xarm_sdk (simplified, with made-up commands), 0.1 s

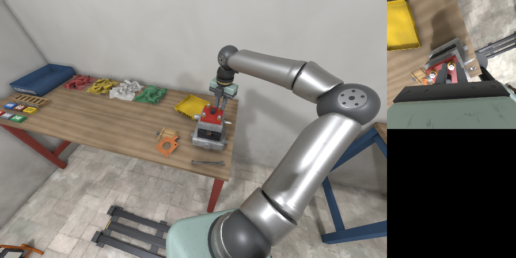R 534 -81 221, 0 0 -100, -73 -69 0, 21. Head -10 48. Camera 10 137 679, 66 -11 -75, -17 -99 0
arm.set_servo_cartesian([534.1, -81.5, 220.8, 179.9, 0.0, -46.7])
arm.set_gripper_position(165)
head.move(-9.8, 48.4)

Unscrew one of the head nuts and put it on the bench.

arm.set_servo_cartesian([534.3, -82.0, 221.2, 179.9, 0.1, -74.2])
head.move(-9.9, 48.3)
